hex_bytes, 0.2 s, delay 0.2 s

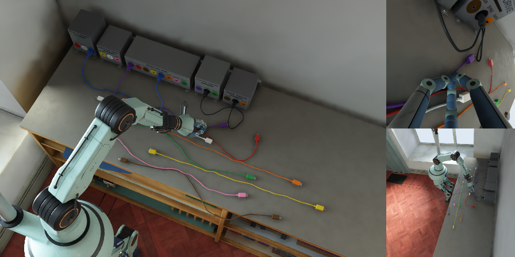R 46 1678 812, 72 66 21, 56 -37 -75, 0, tips 0 -3 147, 6 5 149, -4 6 149. Base. Camera 2512, 0 90 43, 100 0 0

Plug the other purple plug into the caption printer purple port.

7FD7E17ED800800800A03800800800800800800800800800800800800
